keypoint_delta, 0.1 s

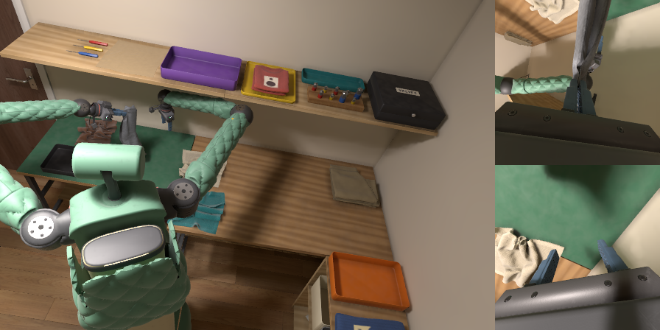R -299 1356 1517, 0 100 0, -59 0 81, 69. L -482 1140 1333, 75 44 50, -56 0 83, 4. Base. Camera 1547, 11 73 68, 99 -15 0

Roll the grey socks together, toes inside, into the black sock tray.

R499500505 L499500505502500496497500504 B497502499
